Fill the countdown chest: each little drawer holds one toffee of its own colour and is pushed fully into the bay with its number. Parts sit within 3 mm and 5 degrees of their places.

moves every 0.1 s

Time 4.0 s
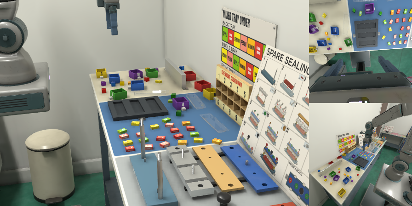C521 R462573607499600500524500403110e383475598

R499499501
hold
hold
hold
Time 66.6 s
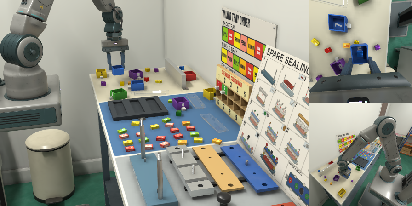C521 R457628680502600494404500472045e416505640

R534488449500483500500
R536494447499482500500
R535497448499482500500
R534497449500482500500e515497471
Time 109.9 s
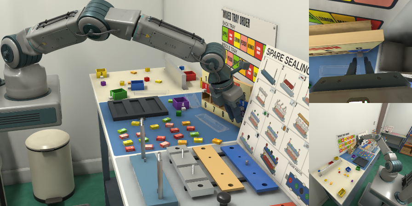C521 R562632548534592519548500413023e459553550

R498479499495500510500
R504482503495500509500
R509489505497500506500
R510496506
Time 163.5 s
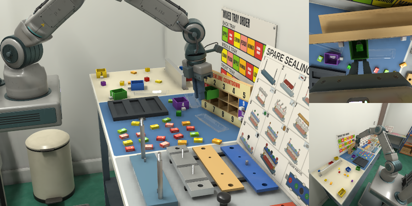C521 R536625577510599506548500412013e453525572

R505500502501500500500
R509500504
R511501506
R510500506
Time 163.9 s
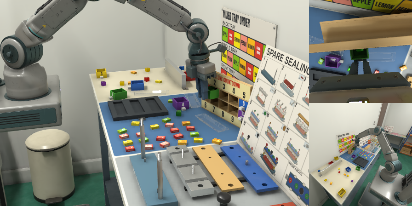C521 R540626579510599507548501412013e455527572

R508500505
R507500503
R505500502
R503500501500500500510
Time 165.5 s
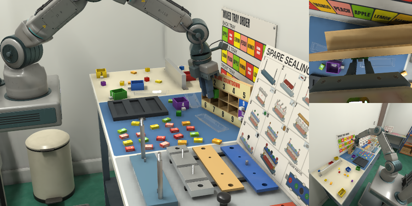C521 R544625581518598510548501412022e455528572

R504500502
R504500502
R504500502
R504500502
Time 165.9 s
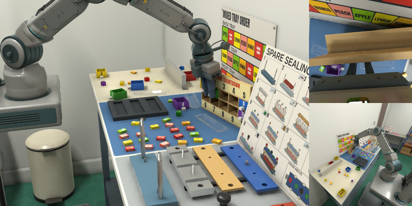C521 R546625582518598510548501412022e456529572

R504500502
R504500502
R503500502
R503500502
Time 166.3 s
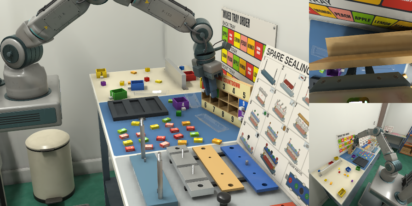C521 R547625583518598510548501412022e457530573

hold
hold
hold
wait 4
R493500496
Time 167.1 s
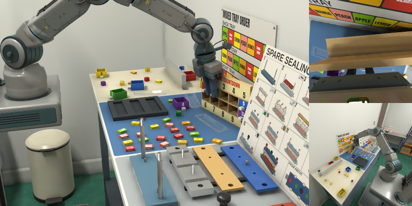C521 R547625583518598510548500412022e457530573

R485500492e489490491
R477500489500500499500e484485489
R474500491500500499503e482483491
R476499503501500499500
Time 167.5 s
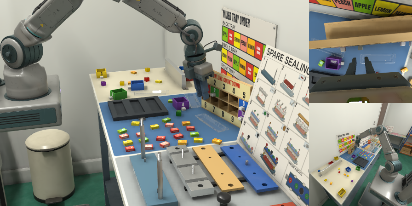C521 R538625579519598510548500412025e452525570

R481499516501500498500
R486500524501500497500
R491500526501500497500
R500499520
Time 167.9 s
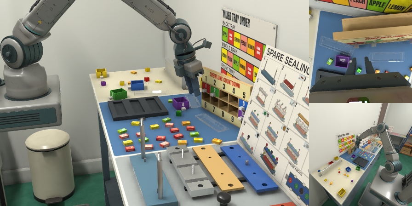C521 R533625588523597512548499412025e447519572

R507499512501500500500
R506501505
hold
R500500500
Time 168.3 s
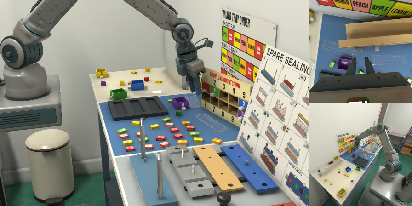C521 R535625590522597513548500412025e449520574

hold
hold
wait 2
R504500502
R509500505
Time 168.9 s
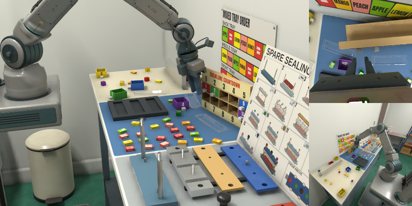C521 R536625591522597513548500412025e449520574

R512500507
R512499507
R510499505
R507500503
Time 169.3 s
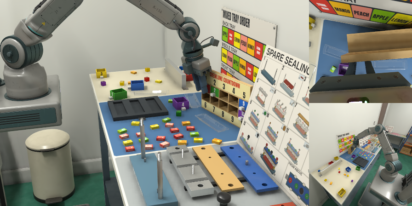C521 R540625594522597513548500412025e452523576

R504500502
hold
hold
R500500500500500499495
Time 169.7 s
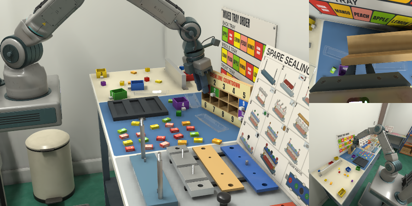C521 R541625594522597513548500412025e453523576

hold
hold
hold
R500500500500500500497
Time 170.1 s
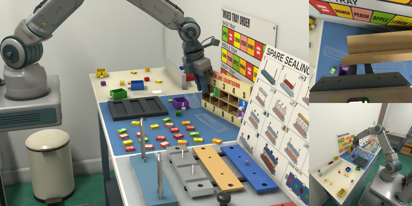C521 R541625594523596513548500412020e453523576

hold
R500500500500500500496
hold
R500500500500500500493
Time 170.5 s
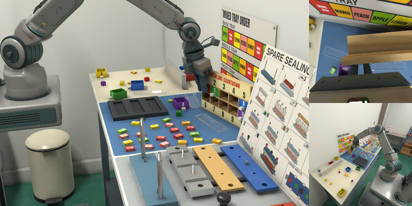C521 R541625594523596513548500412013e453523576

hold
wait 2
R498500499501500500500
R497500499
R495500497
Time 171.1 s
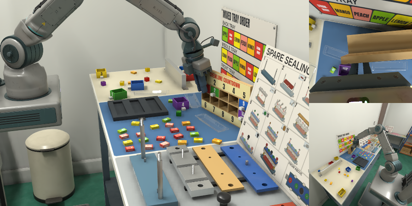C521 R540625594523596513548501412013e452523575

R494500496
R491500495
R489500494
R488500494
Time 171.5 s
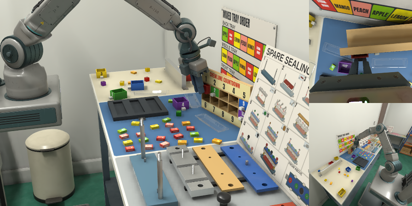C521 R538625592523596513548500412013e450521574

R489500495
R490500495
R491500495
R492499496
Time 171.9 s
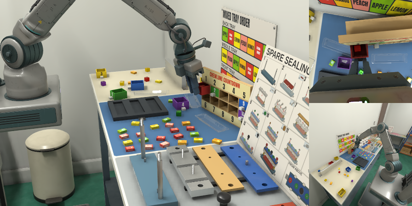C521 R533625589523596513548500412013e447519573

R494499497
R496500498
R497500498
R498500499
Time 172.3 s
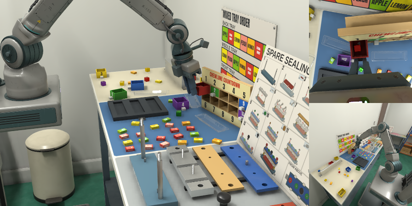C521 R531625588523596513548501412013e446518572

hold
hold
R490500495500500499500
R480500491
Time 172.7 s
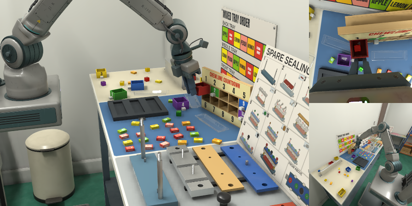C521 R530625588523596513548500412013e445517572

R476499494
R478500504
R483501521500501501500
R485501536500503501500
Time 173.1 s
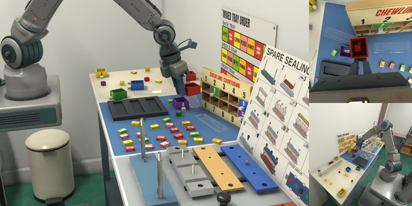C521 R521625589524596513548500412013e440512573

R486500547500503500500
R485500552500503500500
R485500551
R486501549500502500500
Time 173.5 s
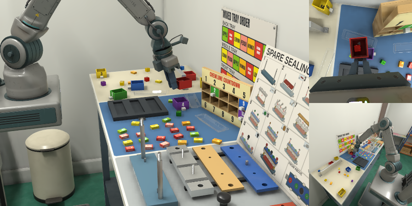C521 R514625609524596512544500410013e439508586

R487501546500503501500
R488500543500503500500
R488500541500502500500
R489501538500502500500
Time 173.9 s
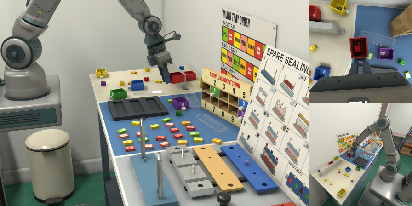C521 R509626627525596511541500409013e437506598

R490501536
R491502534500502500500
R491503532
R491505531500502500500
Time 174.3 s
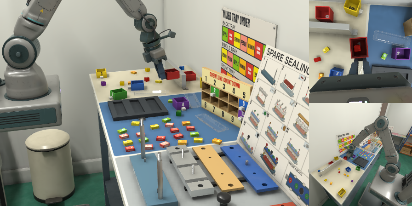C521 R505627641525596510538500408013e436506608

R491507529
R492510527500501500500
R494514523500501500500
R495518518
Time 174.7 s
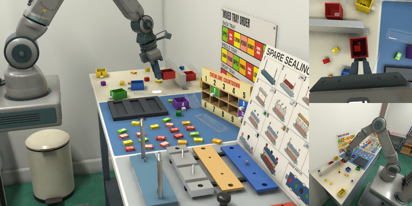C521 R501630651525596510537500407013e437508617

R497520511
R498521506
R499518502
R500515501
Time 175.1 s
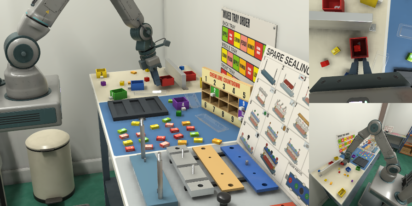C521 R500639656525596510536500407013e440512623

R500510500
R500507500
hold
R500501499500501500512
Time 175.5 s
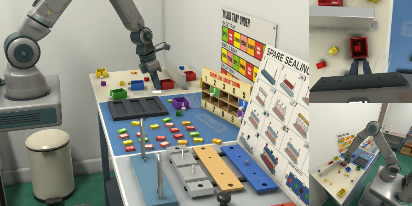C521 R500642656525596510536500407013e442514624

R500500500
R500500500500500500500
hold
hold
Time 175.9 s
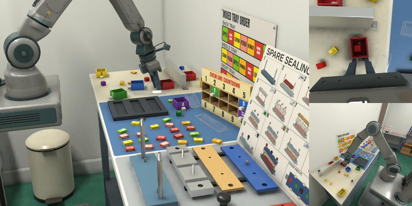C521 R500642656525596509536500407025e442514624

hold
R500488500499498500500
R501478500498494501500e493490485
R503477501496485501500e498492480
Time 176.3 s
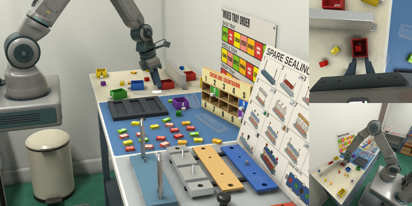C521 R500638656524597509539499408025e440512622

R505485501493476502500
R507491503491469503500
R507493503491466503506
R507494502492465504500
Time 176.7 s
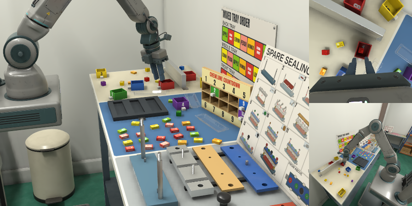C521 R502633657519598507568492427025e443512615

R507494502492464504503
R508494503493464504500
R507494503494464504503
R507494503495464505500
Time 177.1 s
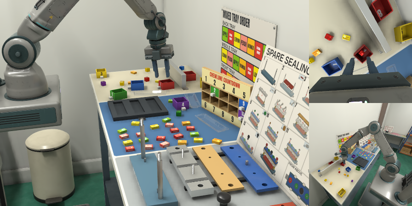C521 R506630658510599504597491477037e449517609

R507494503496465505500
R507495502497468504500
R506496501497472503503
R504497502498479503500
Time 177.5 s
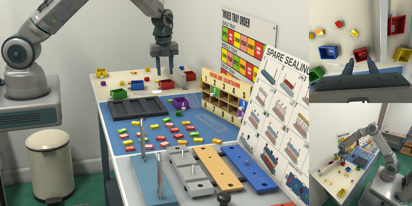C521 R508628659502600501597497523040e455522605

R502498502499486502500
R501499500500493501500
hold
hold
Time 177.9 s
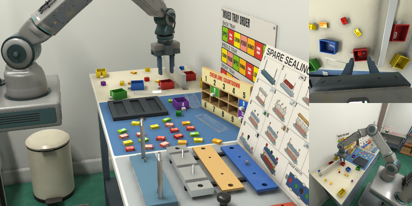C521 R509627659500600500593500536040e456523604

hold
hold
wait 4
R500500500500500500460
hold
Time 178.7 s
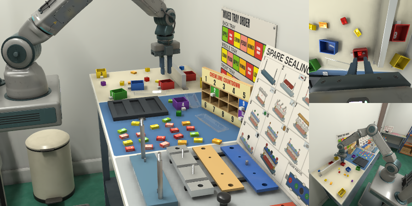C521 R509627659500600500593500536004e456523604

hold
hold
R499504501500499500500
R499510502500497500500
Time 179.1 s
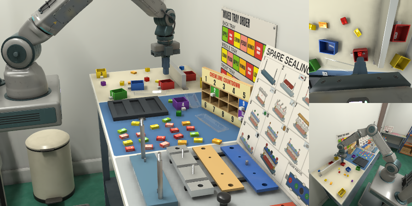C521 R509629659500600500593500537000e456524605

R498516502500496500500
R498519502500497500500
R499518502500498500500
R500514501
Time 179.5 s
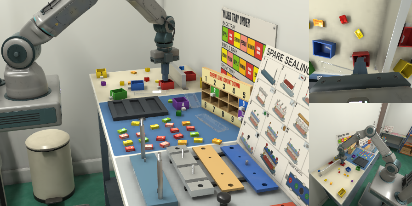C521 R508636660500600500592500540000e459527606

R500508500
R500503499
hold
hold
hold
